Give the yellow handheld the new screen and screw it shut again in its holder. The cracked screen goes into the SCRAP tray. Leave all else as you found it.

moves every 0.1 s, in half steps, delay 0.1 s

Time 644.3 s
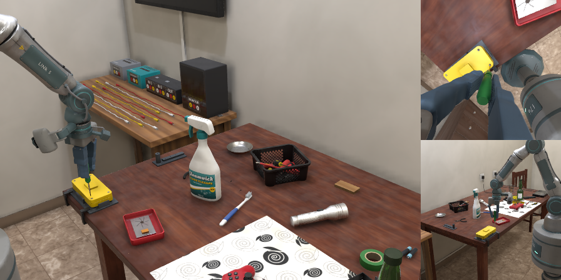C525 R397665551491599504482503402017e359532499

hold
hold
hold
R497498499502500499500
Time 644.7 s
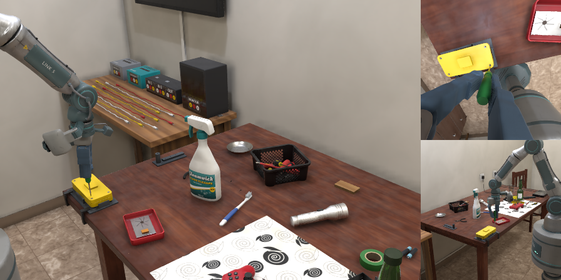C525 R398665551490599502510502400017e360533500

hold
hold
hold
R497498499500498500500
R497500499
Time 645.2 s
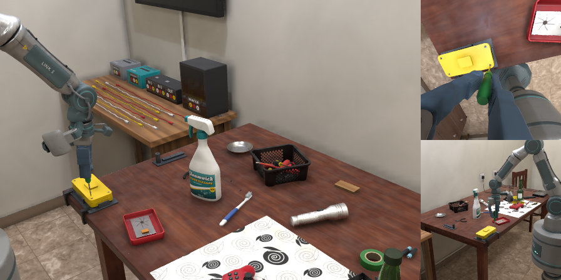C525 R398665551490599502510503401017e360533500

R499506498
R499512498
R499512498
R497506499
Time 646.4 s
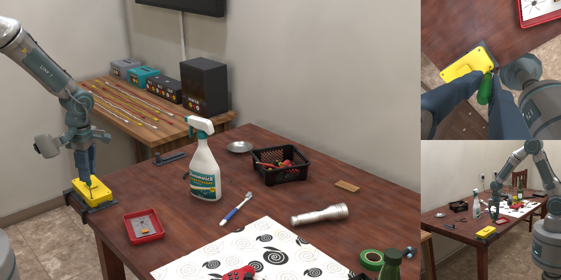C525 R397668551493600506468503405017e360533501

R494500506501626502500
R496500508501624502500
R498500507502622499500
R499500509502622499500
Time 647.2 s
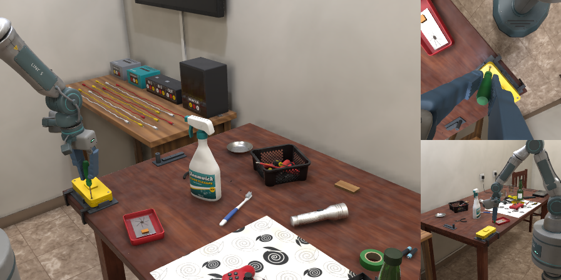C525 R397668554507600506411504546017e355532501

R507500502502620499500
R508500499502622499500
R508500498502626499500
R507500496501626497500
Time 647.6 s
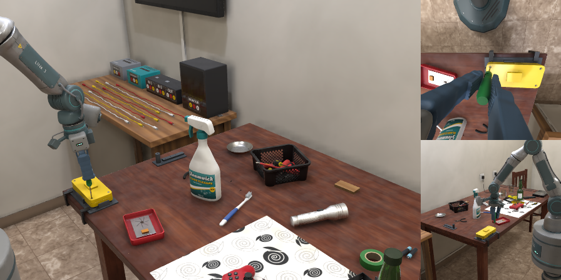C525 R399668555509600499465504594017e356533504

R506500494499626498500
R506500492499626498500
R503500489499626498500
R501500489499624498500
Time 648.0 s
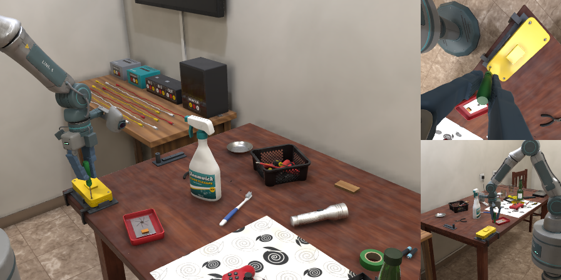C525 R400668554504600492560504580017e358535506

R499500490499590498500
R500500494499544498500
hold
hold
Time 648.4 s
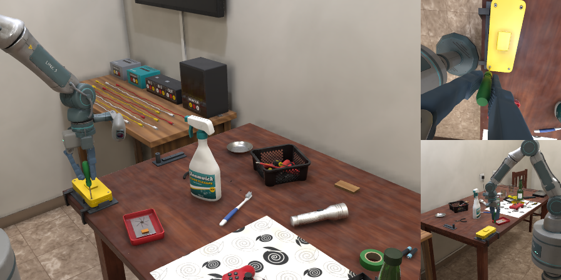C525 R401668553501600491591503541017e360536506

R498498501500484500500
R497494503500470500500
R497490503500476500500
R496484501
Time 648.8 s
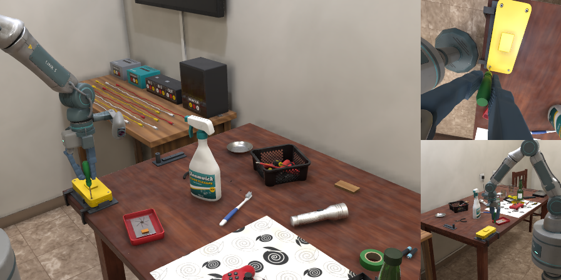C525 R401668553502599490586503552017e360536507

R497478499
R499476498
R499482498
hold
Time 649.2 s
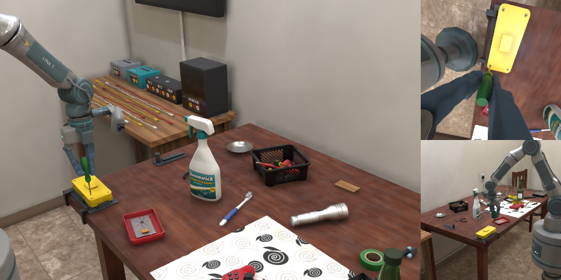C525 R400664553502600491585503553017e358534505

hold
R497498499
R497498499500498500500
hold
hold
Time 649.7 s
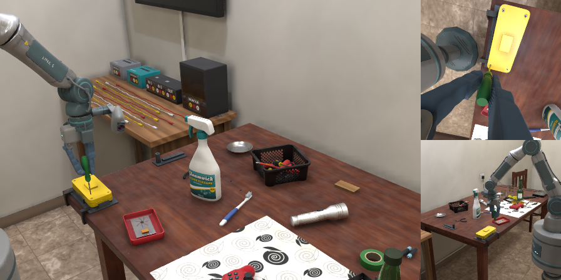C525 R400664553502600491585503553017e358534504

R500488500500474500500
R504482501500442500500
R507482502500412500500
R508490504502396499500
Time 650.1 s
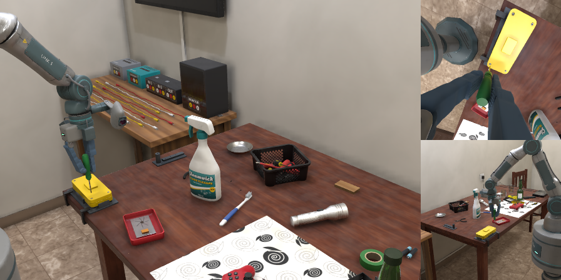C525 R401662554504600491568504573017e357534504

R508494506502388499500
R508494504502386499500
R508494504500386500500
R506494506500386500500
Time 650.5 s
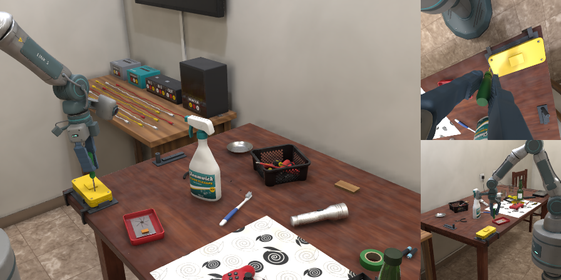C525 R403661555510600497496503600017e356532502

R506496506500386500500
R506496504501386502500
R506494504501384502500
R506494504501384502500
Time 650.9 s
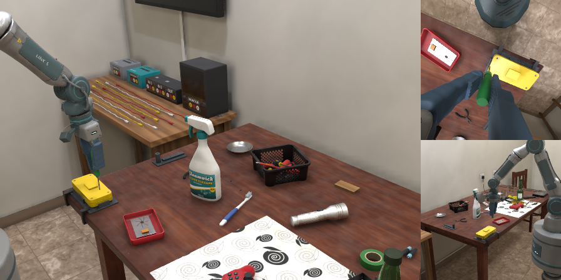C525 R405661556509600505425503566017e356532500

R506494504502384499500
R506496504502384499500
R506494504500384500500
R506494504498384501500
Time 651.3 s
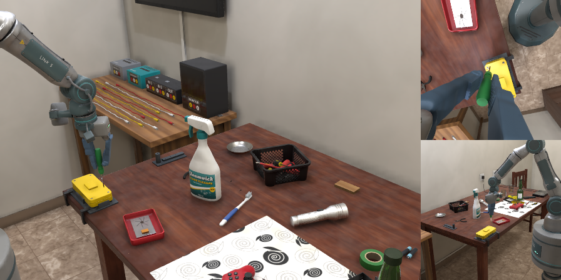C525 R406660558503599510400503491017e358532499

R503494503500384500500
R505496503500384500500
R504496501500386500500
R505496503500386500500
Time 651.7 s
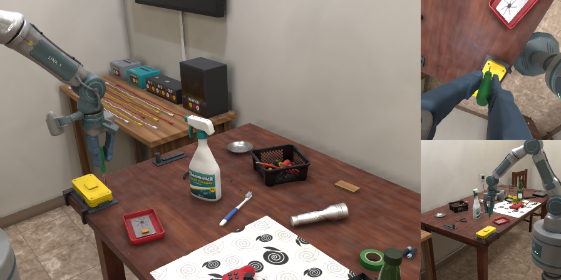C525 R408660559494599509438503422017e361534500

R505494503502384499500
R504498501499388498500
R504514501499414498500
R502530499500446500500
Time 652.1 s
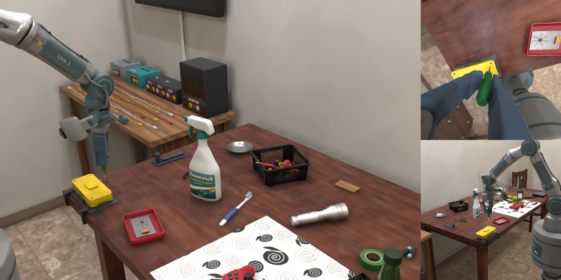C525 R409660559490599502512503401017e364536503

R499526498502474499500
hold
hold
hold
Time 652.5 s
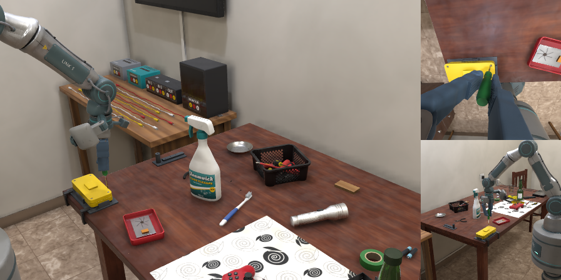C525 R409664559490600501528504404017e366538506

hold
hold
R499498498500498500500
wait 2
R497496499
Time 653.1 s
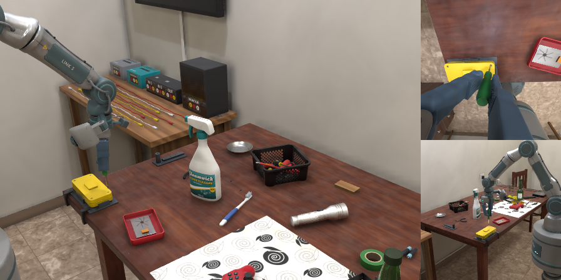C525 R410664559490599501529504404017e367538506

R497500499500516500500
R497510497499546503500
R496516495499556503500
R496514495501534502500
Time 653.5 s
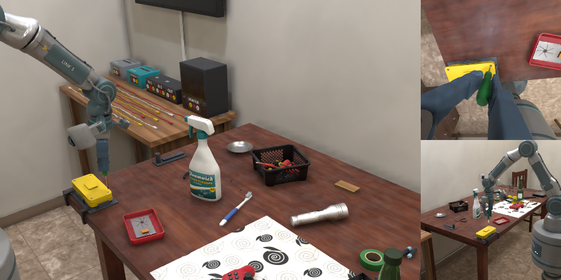C525 R409665559490599502516503401017e367538506

R497506497
R497504499
R497502499
hold
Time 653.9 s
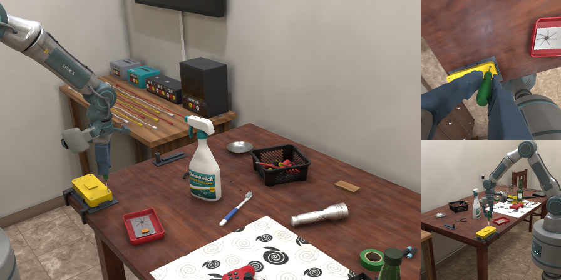C525 R409668559489599504501504400017e368539506

hold
R494500500500550500500
R490500503500598500500
R489500506500624500500
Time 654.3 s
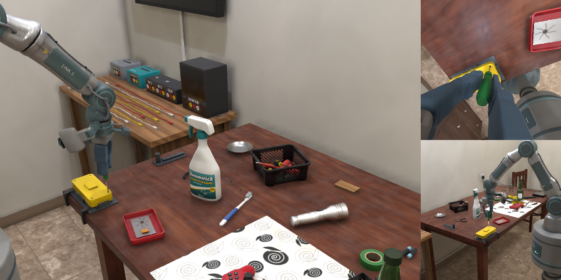C525 R409668559490599506479504402017e367538506

R491500505500624500500
R494500506501626502500
R496500508501624502500
R498500507501622502500
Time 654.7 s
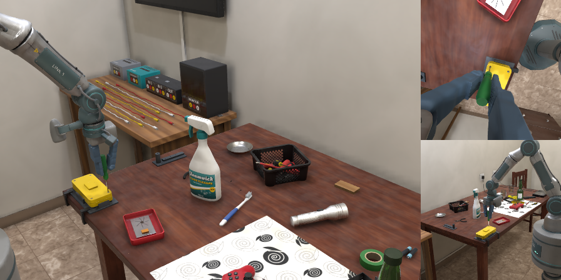C525 R408668561499599511412504454017e364536504

R501500508500620500500
R500500506502620499500
R502500506502620499500
R504500505502618499500
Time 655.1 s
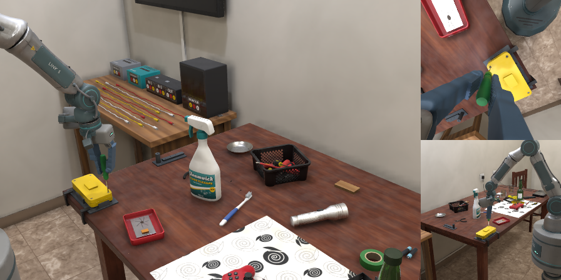C525 R408668562507599508407504536017e362536505

R506500504502618499500
R507500502502620499500
R508500499502624499500
R508500498502626499500
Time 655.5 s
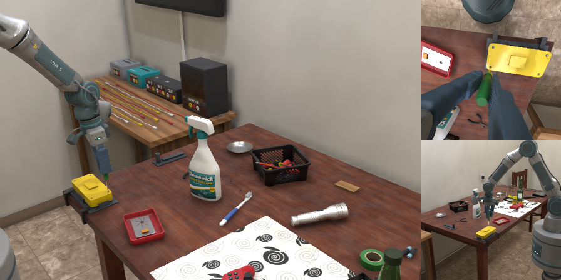C525 R410668563511599500464504593017e361537508

R507500496499626498500
R506500492499624498500
R505500490499624498500
R504500488499626498500
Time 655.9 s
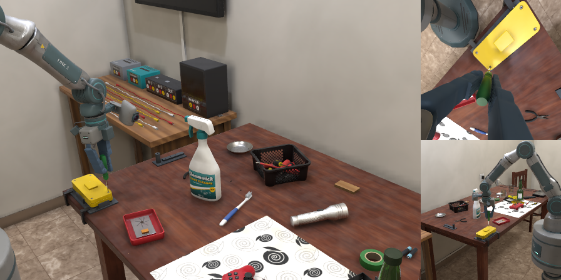C525 R411668562507599492549504587017e364539511

R503500489497626499500
R499500490497626499500
R496500489497624499500
R494500489497624499500
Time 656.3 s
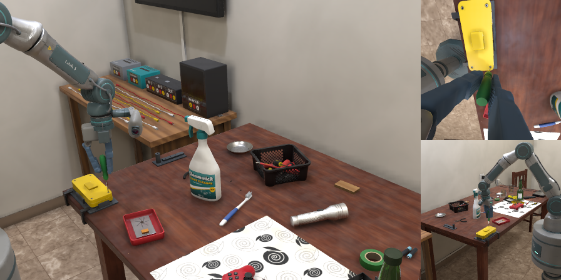C525 R412668561498599489598504517017e367541512

R492498490497624499500
R496494493497584499500
R497488497498524501500
R501484502500456500500
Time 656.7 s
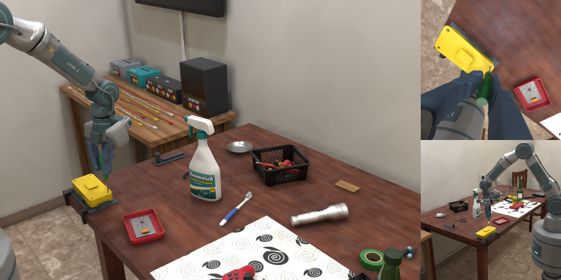C525 R411668560492599493587504450017e369541511

R502486506500408500500
R502492506500382500500
R500494506500378500500
R498494507502378499500
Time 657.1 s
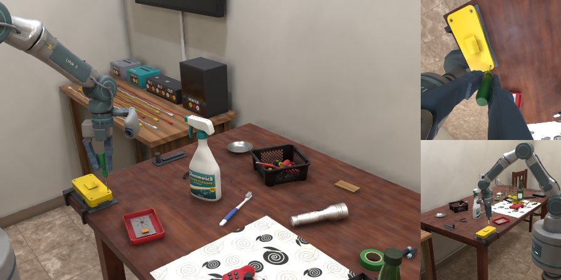C525 R412666561497599488599504512017e367541512

R496492506504376499500
R496492506504376499500
R493494504502376499500
R491494505500376500500
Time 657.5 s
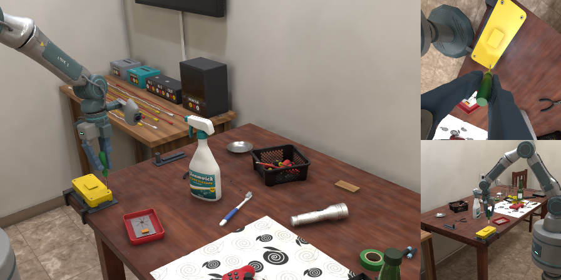C525 R411665562507599492555503584017e363539511

R490496501500378500500
R489496499501378502500
R491496499503376501500
R491498497503378501500
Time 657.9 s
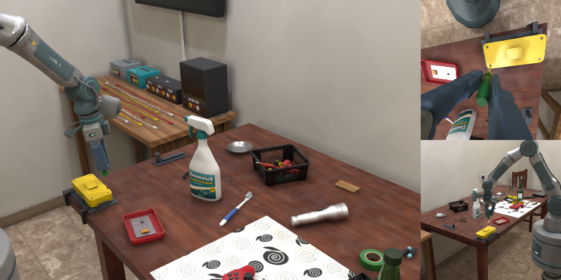C525 R410665563511599500472503596017e360536508

R492498494500380500500
R491496492500380500500
R491498492500380500500
R495498491500382500500
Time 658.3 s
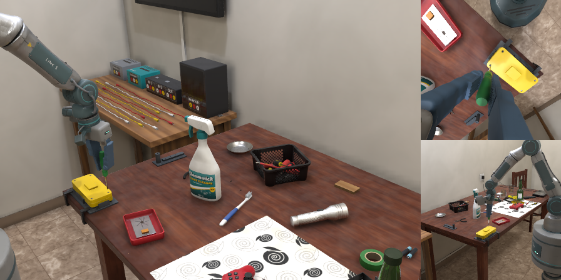C525 R408665562507599509409503542017e360535504

R497496490500382500500
R497496490500380500500
R499498490500378500500
R501498491500376500500
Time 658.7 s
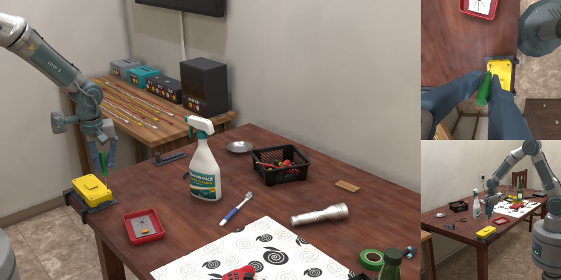C525 R408665561500599512404503471017e362535502

R503498491500376500500
R504498492500374500500
R504498494499376498500
R505498496499398498500
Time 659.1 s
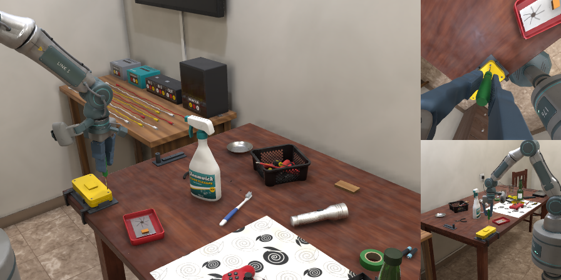C525 R409665559491599508461504408017e365537504

R501496497499444498500
hold
R497496497500498500500
R497498497500498500500
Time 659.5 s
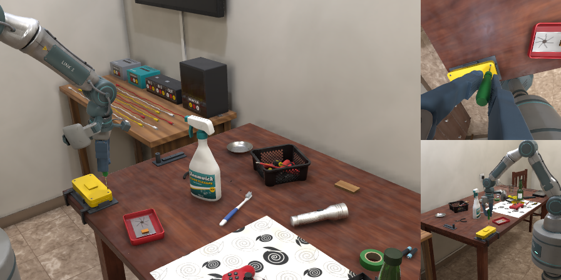C525 R409665559489599503506503400017e367538506

R499498498
hold
hold
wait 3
R497504499502500499500
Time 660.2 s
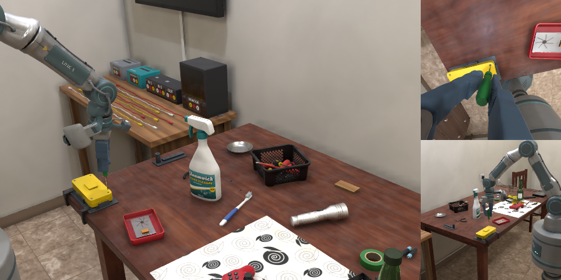C525 R409665559489599502507503400017e367538506

R497512499504500499500
R497512499
R497508499
R497504499
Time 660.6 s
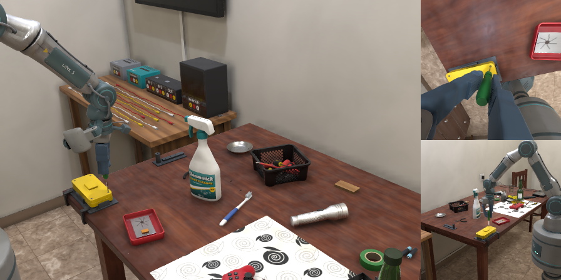C525 R409667559489599504507505400017e368538506

R497504499
hold
hold
R494500500500550500500
R490500501500600500500
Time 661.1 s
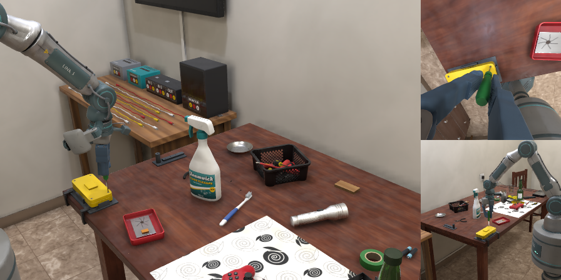C525 R409668559489599504507505400017e368539507

R489500504500626500500
R491500505501626502500
R494500506501624502500
R496500508501622502500
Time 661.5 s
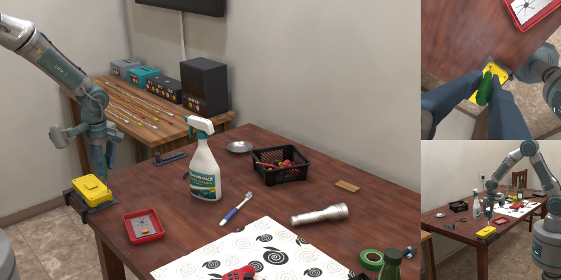C525 R408668560496599510436505424017e365537504

R498500507500620500500
R500500506500618500500
R500500506502616499500
R502500506502616499500
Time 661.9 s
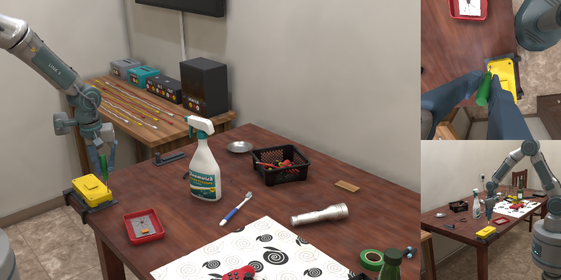C525 R408668562505599510400505497017e362536505

R504500505502616499500
R506500504500618500500
R507500502502622499500
R508500499502624499500
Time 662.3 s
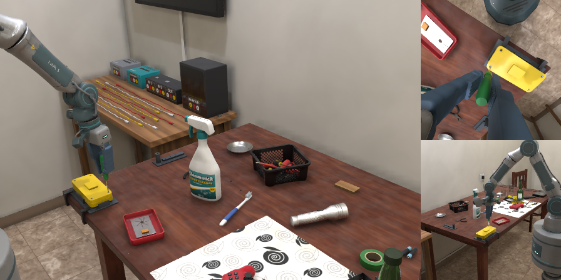C525 R409668563510599505423505564017e361537507

R507500496502626499500
R506500494500628500500
R506500492499628498500
R505500490499628498500
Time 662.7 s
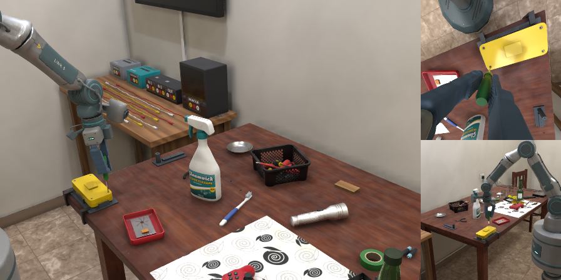C525 R411668563509599495511504599017e363539511

R503500489499628498500
R501500489498628501500
R498500488498628501500
R496500489498628501500
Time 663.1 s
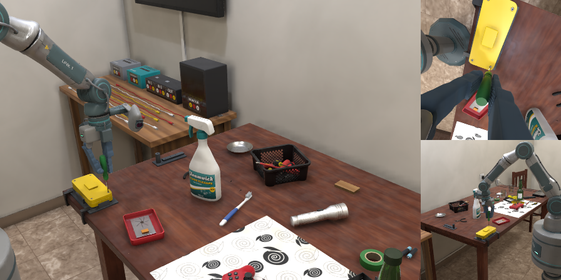C525 R412668561502599489584504554017e366541512

R494500487498628501500
R492500490498626501500
R493496492498600501500
R495490497498544501500
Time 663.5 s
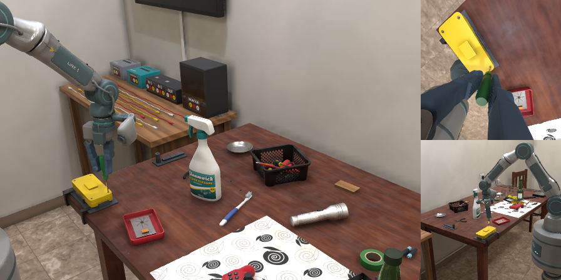C525 R411668560493599492595505468017e369541511

R498484501498478501500
R501486504500420500500
R502490506500388500500
R501494508500378500500
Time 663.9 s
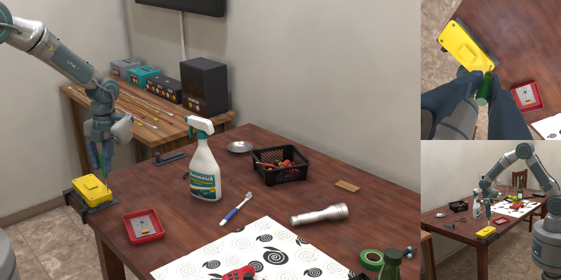C525 R411666560493599491596505471017e368541511

R500492506502378499500
R497494505502378499500
R495492504502376499500
R494494506502376499500
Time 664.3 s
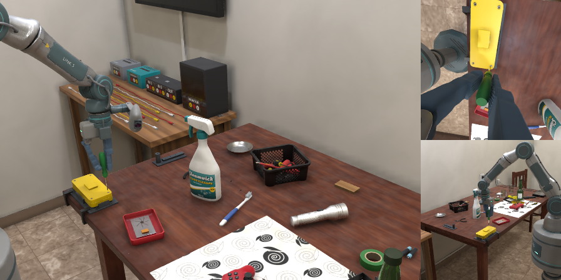C525 R412666561501599488589505545017e365540512

R491494505502376499500
R492494502500376500500
R490496501500376500500
R489498499501376502500
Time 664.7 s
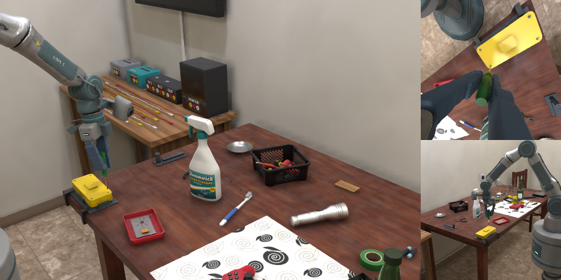C525 R410665563511599494512504599017e361537509

R491498497501378502500
R492496494501380502500
R492496494500382500500
R492496494500382500500
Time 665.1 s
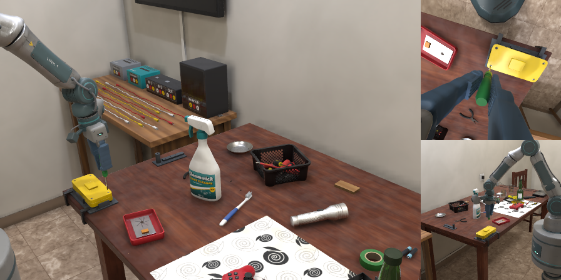C525 R409665563511599504433505574017e360535506

R493498492500382500500
R497498490501380502500
R497498490500380500500
R499498490500378500500
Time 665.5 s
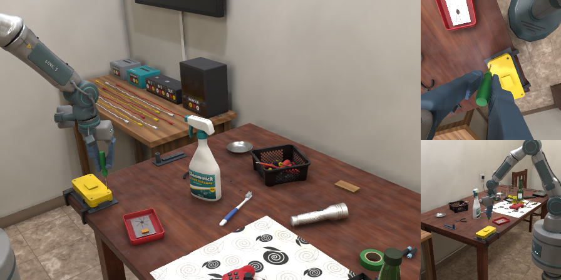C525 R408665561505599511400505500017e361534503

R499496490500376500500
R501496491500376500500
R504498492500376500500
R504498494499376498500
